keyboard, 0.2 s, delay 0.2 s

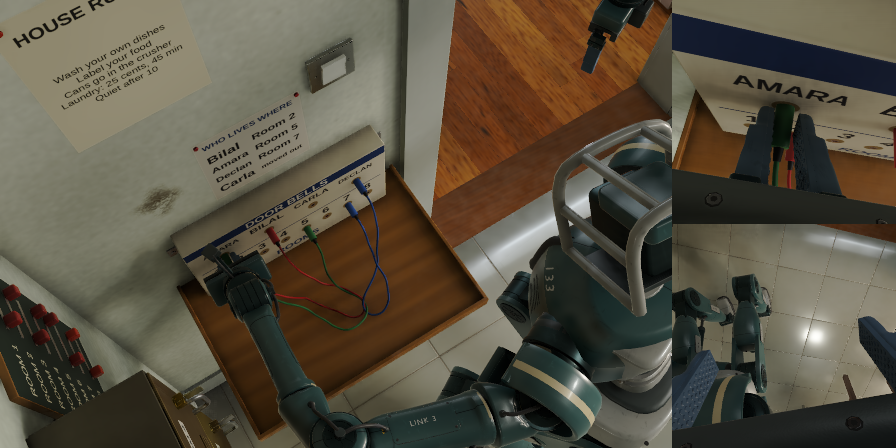R 380 1100 795, 0 100 0, 57 0 82, 110. L -301 1377 518, -35 71 61, 87 1 50, 17. Base. Camera 1536, -6 92 39, 100 7 0

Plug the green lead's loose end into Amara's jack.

L> r1 z15
